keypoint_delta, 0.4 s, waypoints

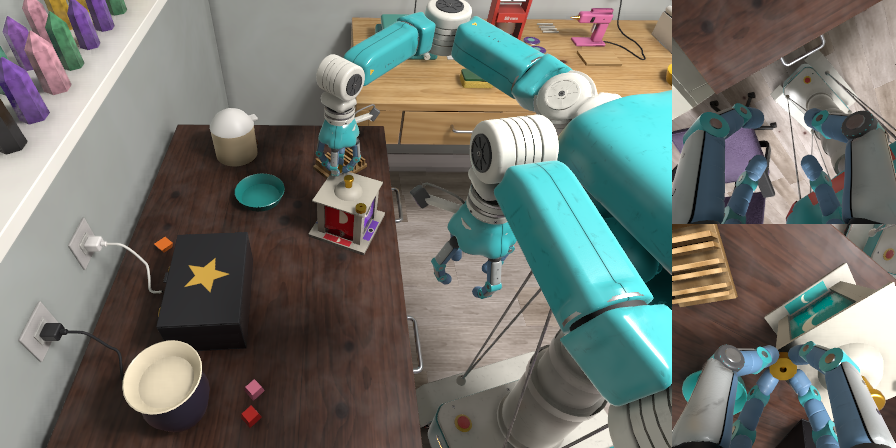R 11 648 771, -1 100 0, -22 0 -97, 17, tips 0 -15 123, 15 0 123, 0 15 122, -16 0 123. L 190 512 385, 0 100 -1, -29 1 96, 49, tips 0 32 123, 31 0 123, 0 -31 123, -31 0 123. Camera 775, 1 73 68, 100 -1 0

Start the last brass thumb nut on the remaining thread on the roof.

R500498499511501507489501494t500495500i505500500m500505500r495500500 L500500500498500504501500496t500500500i500500500m500500500r500500500
